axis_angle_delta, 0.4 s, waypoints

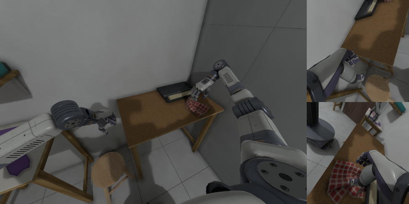R 513 -547 97, 0 0 -100, 6 100 0, 59, tips 15 7 124, 21 80 126, 4 82 125, -13 81 122, -27 83 109. L 510 40 92, 0 -1 -100, -77 64 0, 46, tips 15 -16 124, 21 -77 126, 4 -77 125, -13 -78 122, -28 -79 109. Camera 128 -34 520, 71 -31 -63, -40 -92 0

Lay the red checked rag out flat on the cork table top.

right position: -0.1 -0.1 -1.7; rotation: 0.00 0.02 1.00 1.8; gripper: 5.1; thumb: 0.0 0.5 0.0; index: 0.0 0.0 0.0; middle: 0.0 -0.2 0.0; ring: 0.0 -0.2 0.0; little: 0.0 -0.1 0.0
left position: 0.0 -0.1 0.0; gripper: 4.5; thumb: 0.0 0.0 0.0; index: 0.0 0.1 0.0; middle: 0.0 0.0 0.0; ring: 0.0 0.0 0.0; little: 0.0 0.1 0.1
